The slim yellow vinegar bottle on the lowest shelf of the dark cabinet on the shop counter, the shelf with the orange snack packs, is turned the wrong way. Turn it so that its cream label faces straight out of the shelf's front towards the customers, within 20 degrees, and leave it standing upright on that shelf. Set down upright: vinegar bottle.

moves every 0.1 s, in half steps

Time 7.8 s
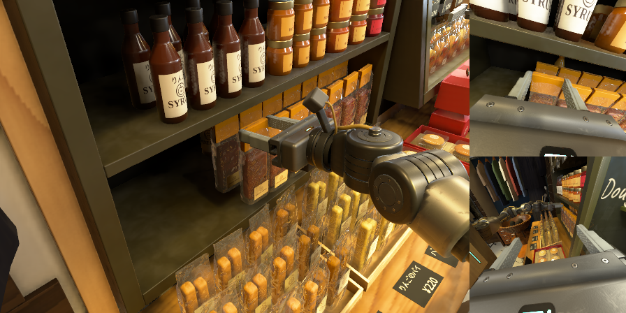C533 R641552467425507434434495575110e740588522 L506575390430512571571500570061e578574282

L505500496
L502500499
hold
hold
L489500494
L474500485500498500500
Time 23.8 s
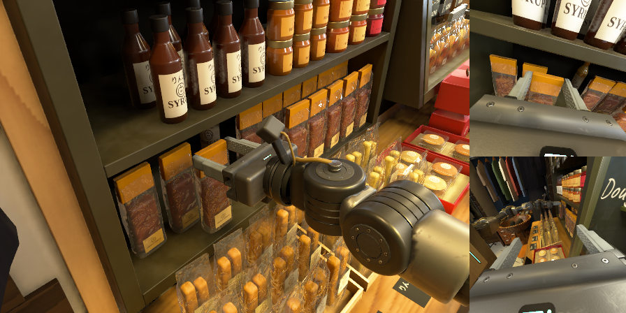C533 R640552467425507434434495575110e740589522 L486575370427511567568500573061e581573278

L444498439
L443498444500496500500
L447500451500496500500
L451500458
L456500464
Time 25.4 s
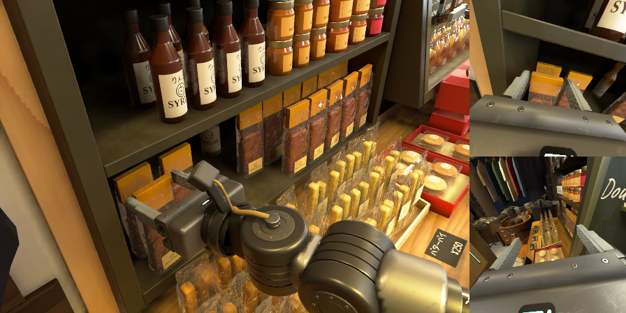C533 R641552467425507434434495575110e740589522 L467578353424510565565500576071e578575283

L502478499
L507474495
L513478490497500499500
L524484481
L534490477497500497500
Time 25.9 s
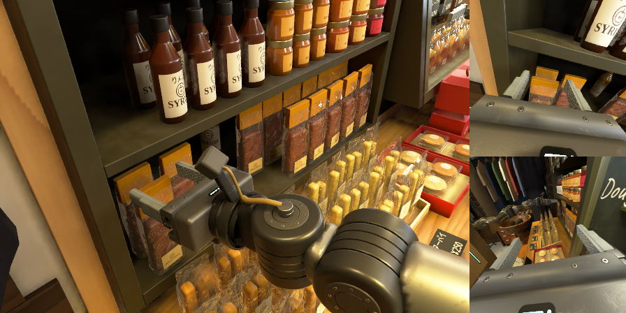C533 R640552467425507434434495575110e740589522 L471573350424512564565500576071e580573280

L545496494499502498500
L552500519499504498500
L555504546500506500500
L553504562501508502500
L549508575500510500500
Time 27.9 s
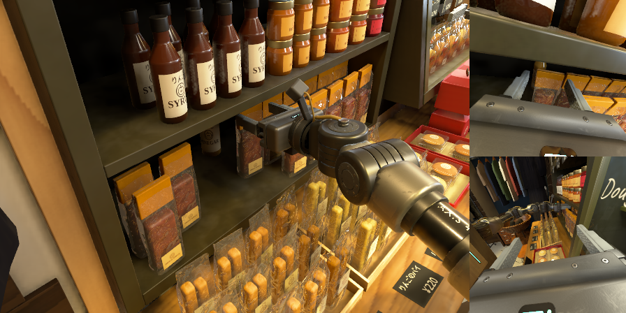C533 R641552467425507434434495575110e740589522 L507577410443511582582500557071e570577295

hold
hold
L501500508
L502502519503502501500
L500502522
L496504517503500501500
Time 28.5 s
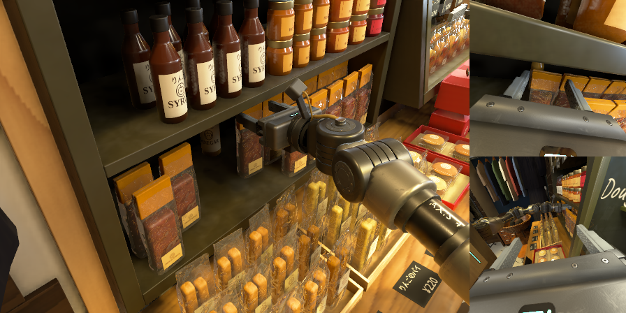C533 R640552467425507434434495575110e740589522 L507577413444509582583500556071e569578297

L493500514
L491502515501500502500
L491500515501500502500
L492500512
hold
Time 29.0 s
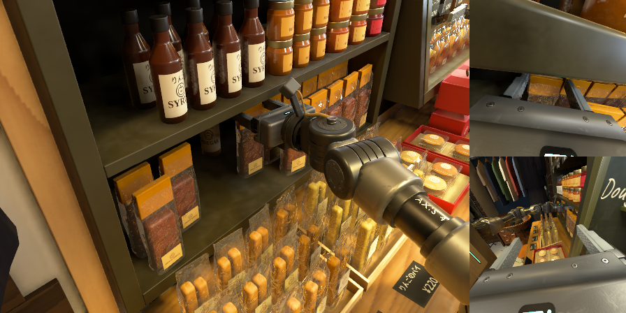C533 R641552467425507434434495575110e740589522 L504578417444508582582500557071e568579301

hold
L500500500500500500460
L500500500500500500460
L500500500500500500460
L500500500500500500460
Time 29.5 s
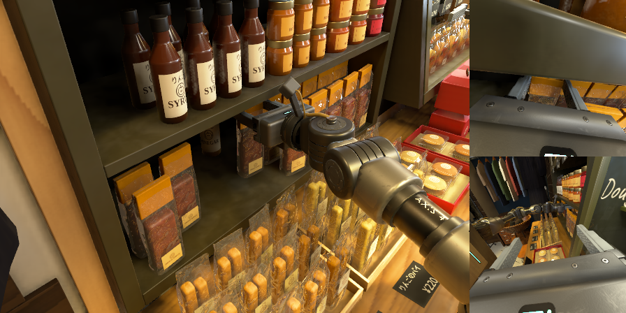C533 R641552467425507434434495575110e740589522 L504578417444508582583500556062e568579301

L500498500500500500490
L500494500500500500490
L499486498500500500490
L499482494
L498484490
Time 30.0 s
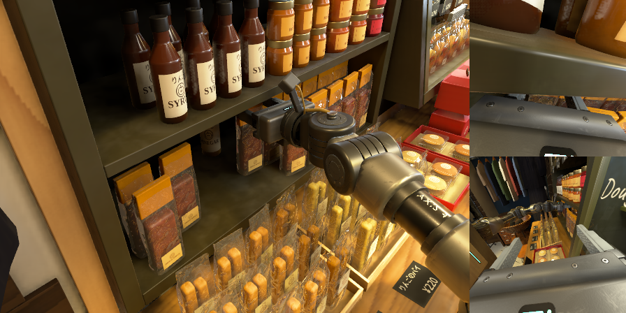C533 R641552467425507434434495575110e740589522 L504575416444508582583500556061e568578301

L497492488
L496498486
hold
hold
hold
L499500487500498500500
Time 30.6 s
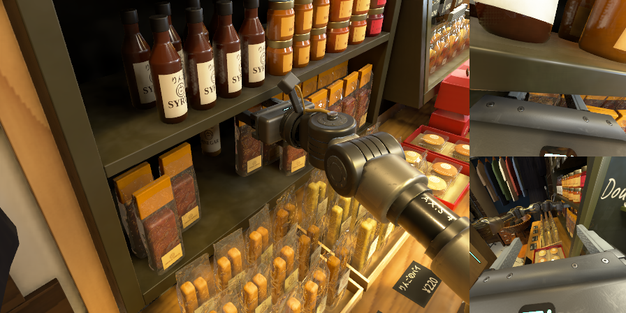C533 R641552467425507434434495575110e740589522 L504574414444508582583500556061e568577299

L497500473500494500500
L495498457500492500500
L495498448500490500500
L491498439500490500500
L488498431500488500500
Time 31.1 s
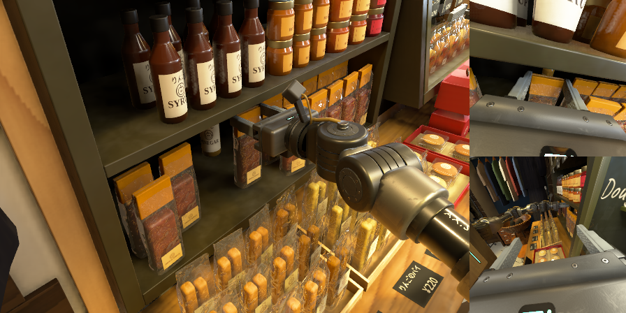C533 R641552467425507434434495575110e740589522 L502574402438508578578500563061e572576291

L481498425500488500500
L476500423500486500500
L472500423500486500500
L467500427500488500500
L457500434500488500500
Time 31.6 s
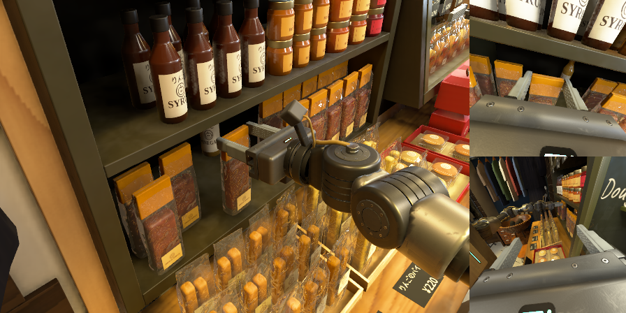C533 R641552467425507434434495575110e740589522 L496574382429508570570500571061e579574280

L451500441500490500500
L450500449500492500500
L453498457501494502500
L462500466501496502500
L470504476
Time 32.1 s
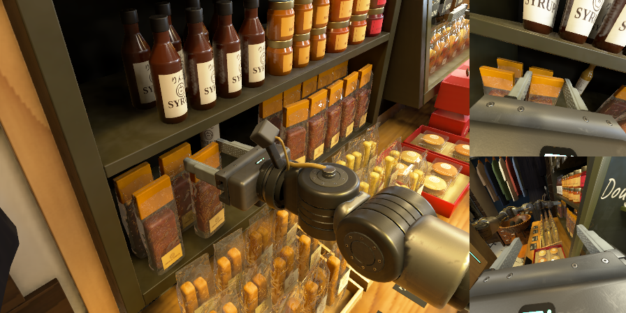C533 R641552467425507434434495575110e740589522 L483574369425508565565500576061e580574279

L484510487500498500500
L496512495
L502512499
L502508499500500500510
L500504500
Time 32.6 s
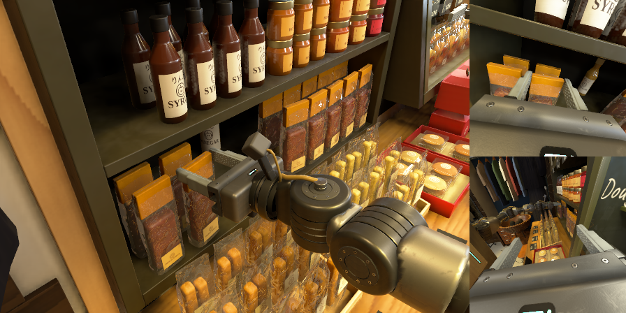C533 R641552467425507434434495575110e740589522 L481577367424508565565500576061e580574279

hold
L501502502
hold
hold
hold
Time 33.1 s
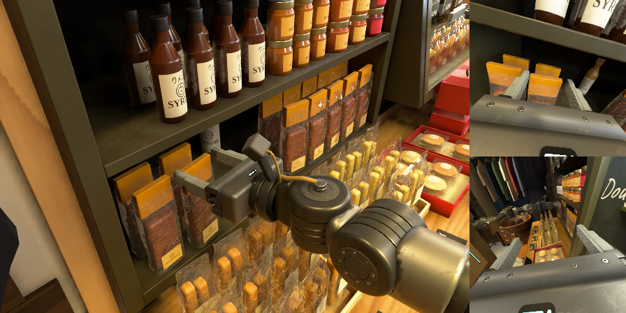C533 R641552467425507434434495575110e740589522 L481578367424508565565500576071e580574279

L500488500
L502478499
L507474495499500498500
L514476487498500496500
L524484479496500495500
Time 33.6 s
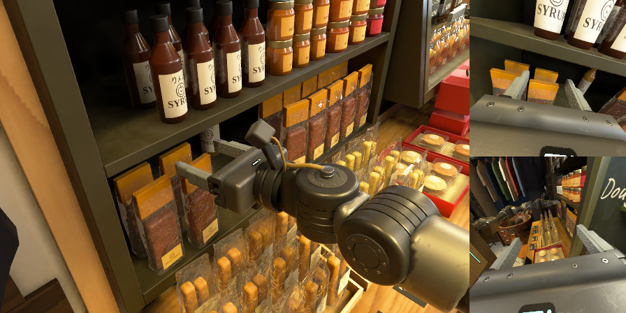C533 R640552467425507434434495575110e740589522 L483573366424510564565500576071e581573278

L534492477495500493500
L537498489499500487500
L537504506505500481511
L537510521509500475500
L539510529510500472500
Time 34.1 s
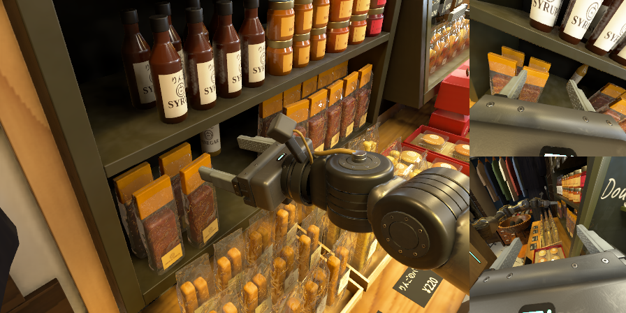C533 R641552467425507434434495575110e740589522 L493573366426520565564487576082e585571274

L540512533509500470500
L541510535509498470500
L537510536509496470500
L534512538509496470500
L529512538509494470500
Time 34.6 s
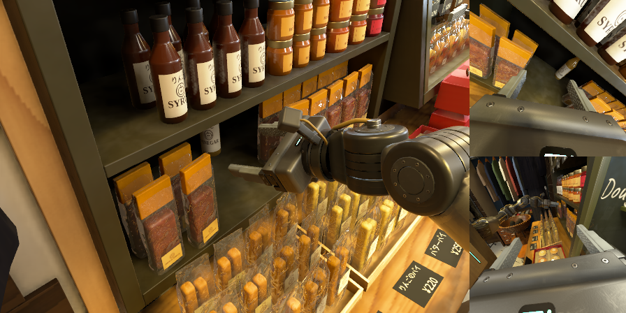C533 R641552467425507434434495575110e740589522 L503577376432533565554463575082e581571278

L526510537510494472500
Re500502500 L525510533509492475500e479494528
L523508529507492475500
L523506527506494478500
L519508524505494481500
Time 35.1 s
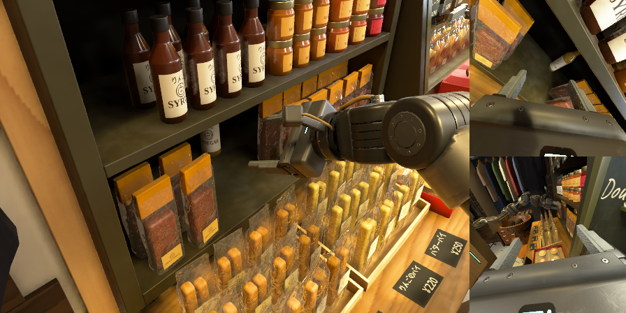C533 R641552467425507434434495575110e740589522 L509579384436544564539447575082e576570286

L515506520503496486500
L511504515502496488500
L508502508
L503500503
hold
hold
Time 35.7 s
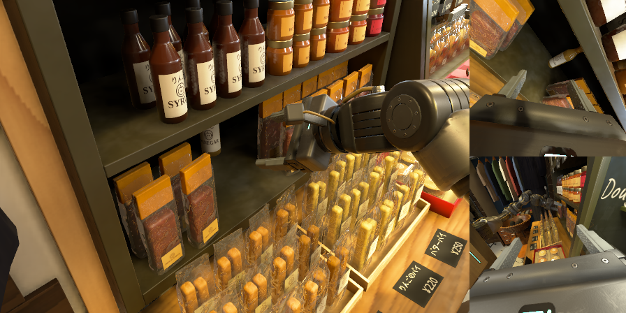C533 R641552467425507434434495575110e740589522 L511580387438547563533444576082e573570290

hold
L493502509499504507497
L486504517497506512500
L481506521494508518500
L478508525493508520500
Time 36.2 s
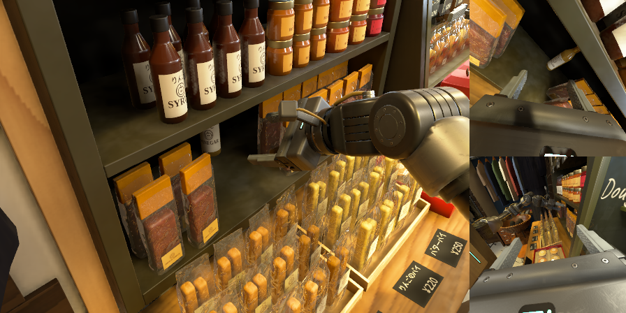C533 R641552467425507434434495575110e740589522 L508581390436543564542450575079e573571291

L476508530494506522500
L473508533498506520500
L470510537501502517500
L468514537507498510500
L472514536515494500500
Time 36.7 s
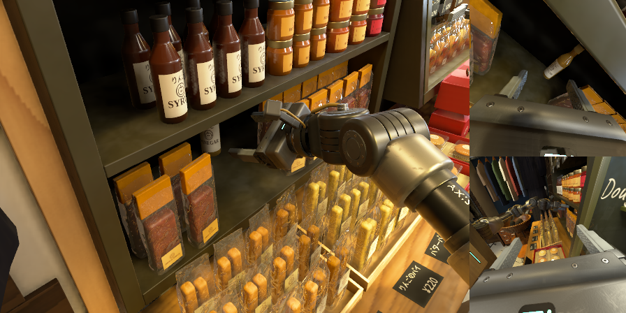C533 R641552467425507434434495575110e740589522 L500584400432533566550455574079e570575296

L476516534521490493500
L480516530525486487500e490512522
L482518525525486483500
L483520527521490478500
L481524532516496476500
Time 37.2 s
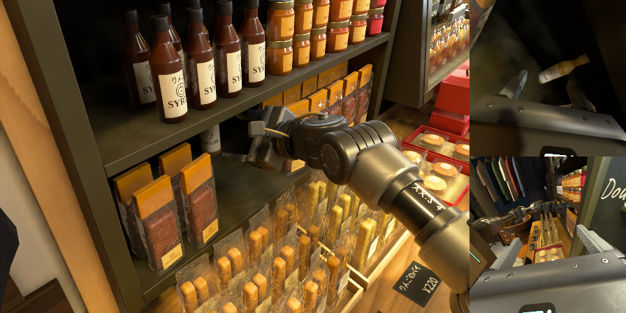C533 R641552467425507434434495575110e740589522 L494589408431530565534434567079e567578304

L480526539504506483500
L478530544492514491500
L480528541485522500500
L483524536481526510500
L486520528479528518500
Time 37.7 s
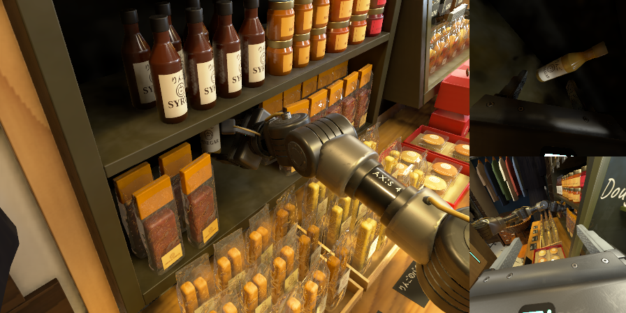C533 R641552467425507434434495575110e740589522 L489596419443539572545441567079e563579316

L489516524482528519500
L492514521483526520500
L493512520484524520500
L493510520486522519500
L494510516488522518500
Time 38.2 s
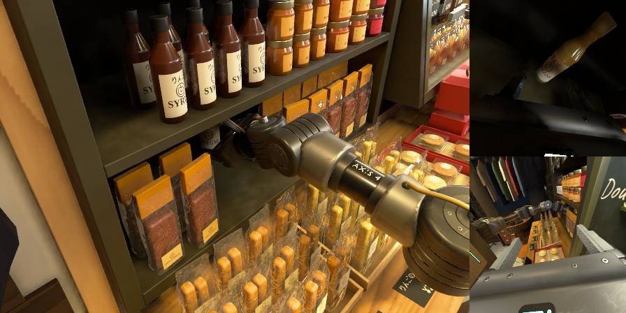C533 R641552467425507434434495575110e740589522 L487600424453541578569461561079e562578323

L493508514490520517500
L495506513490518517500
L497506512492516517500
L497506512495514513500
L497502508497510508500
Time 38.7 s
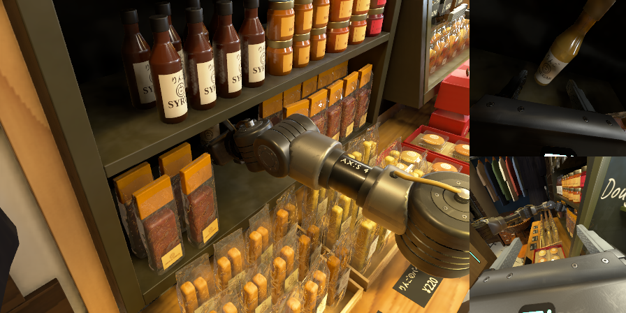C533 R641552467425507434434495575110e740589522 L485602428460541582582476552079e561577329

L499500503
hold
L502500499
hold
hold
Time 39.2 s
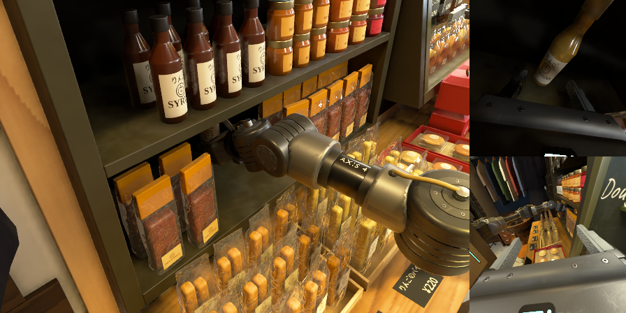C533 R641552467425507434434495575110e740589522 L485602428461541583583477551079e561576330

L493498514499504507500
L488498527497506514500
L485498537496508517500
L483496538497510519500
L483496538497510519500
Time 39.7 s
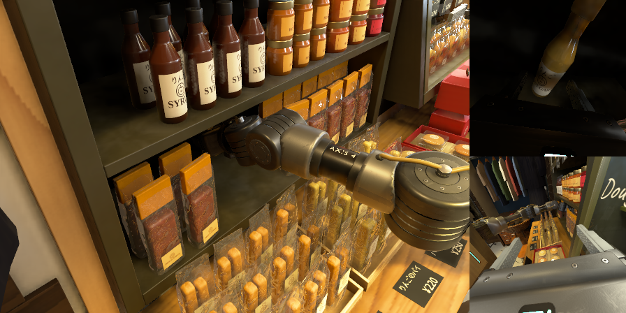C533 R641552467425507434434495575110e740589522 L482601436462537584589489545079e561576339

L484496535497508519500
L488498529496506517500
L490498522498506512500
L494498511499504507500
hold
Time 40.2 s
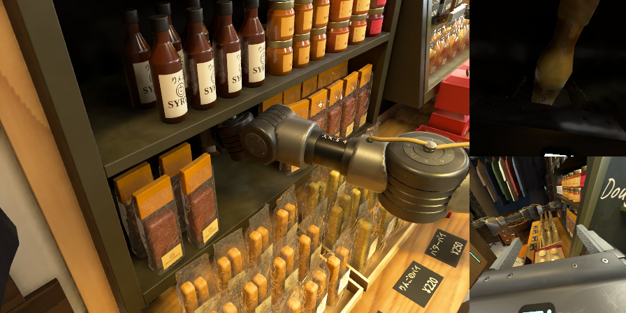C533 R640552467425507434434495575110e740589522 L479601441462535586592500540079e561575350

hold
L500500500500498500460
L500500500500498500460
L500500500500500500460
L500500500502500499460
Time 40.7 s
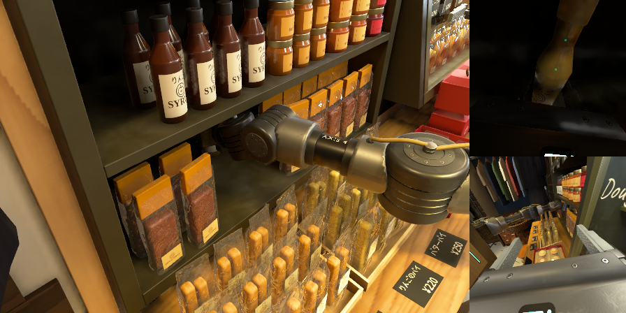C533 R641552467425507434434495575110e740589522 L479601442462535585591500541049e561575350

L500500500500500500460
L502500499500500500490
L502500499500500500490
L500496500499500498490
L500494500
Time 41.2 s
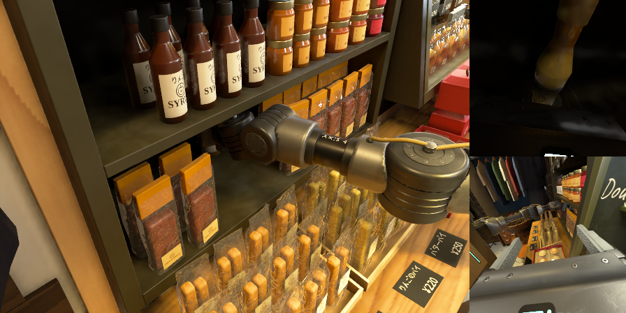C533 R640552467425507434434495575110e740589522 L479601442462536585591500541047e561575350

L502492499500500500500
L502490499
hold
hold
hold
